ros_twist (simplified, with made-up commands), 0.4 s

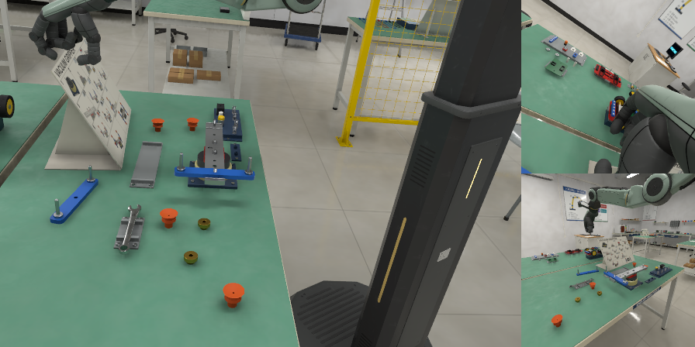R 339 769 1127, 3 4 -100, 67 74 5, 26, tips 22 25 129, 22 87 130, 8 53 89, -13 49 79. Base. Camera -645 1004 1432, 69 -54 -48, -56 -82 11

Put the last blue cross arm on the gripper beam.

twist: {linear: {x: 0.000, y: -0.001, z: -0.018}, angular: {x: 0.00, y: 0.00, z: 0.00}}
gripper: {position: 0.026}
thumb: {thumb_x: 0.000, thumb_y: 0.000, thumb_z: 0.000}
index: {index_x: 0.000, index_y: 0.000, index_z: 0.000}
middle: {middle_x: 0.000, middle_y: 0.000, middle_z: 0.000}
ring: {ring_x: 0.000, ring_y: 0.000, ring_z: 0.000}
cmd_vel: {linear: {x: 0.000, y: 0.000}, angular: {z: 0.000}}
